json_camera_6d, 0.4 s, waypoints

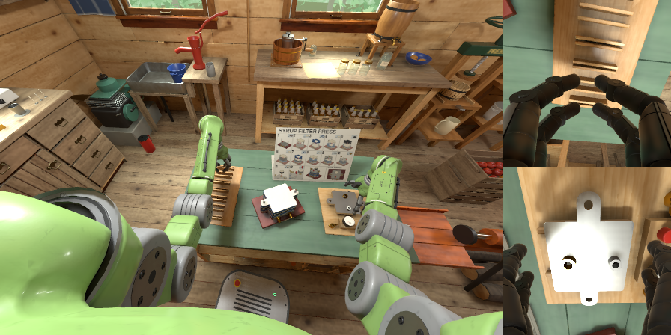R 499 148 838, 0 60 80, -6 80 -60, 126, tips 18 -74 147, 18 74 146, -18 74 147, -18 -74 147. L -148 -2 837, 0 60 80, -100 0 1, 14, tips 18 15 146, 18 -15 146, -18 -15 147, -18 15 147. Base. Camera 841, 0 -60 -80
{"right": {"position": [0.499, 0.148, 0.838], "rotation": [0.998, 0.047, -0.036, -0.060, 0.800, -0.597], "gripper": 0.126, "thumb": [0.018, -0.074, 0.147], "index": [0.018, 0.074, 0.146], "middle": [-0.018, 0.074, 0.147], "ring": [-0.018, -0.074, 0.147]}, "left": {"position": [-0.148, -0.002, 0.837], "rotation": [-0.008, 0.803, -0.595, -1.000, -0.003, 0.008], "gripper": 0.014, "thumb": [0.018, 0.015, 0.146], "index": [0.018, -0.015, 0.146], "middle": [-0.018, -0.015, 0.147], "ring": [-0.018, 0.015, 0.147]}, "base": [0.000, 0.000, 0.000]}

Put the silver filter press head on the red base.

{"right": {"position": [0.499, 0.176, 0.872], "rotation": [0.998, 0.055, -0.041, -0.068, 0.799, -0.597], "gripper": 0.126, "thumb": [0.018, -0.075, 0.147], "index": [0.018, 0.073, 0.147], "middle": [-0.018, 0.073, 0.147], "ring": [-0.018, -0.074, 0.147]}, "left": {"position": [-0.148, -0.002, 0.837], "rotation": [-0.008, 0.804, -0.595, -1.000, -0.003, 0.009], "gripper": 0.014, "thumb": [0.018, 0.014, 0.146], "index": [0.018, -0.016, 0.147], "middle": [-0.018, -0.015, 0.147], "ring": [-0.018, 0.014, 0.146]}, "base": [0.000, 0.000, 0.000]}
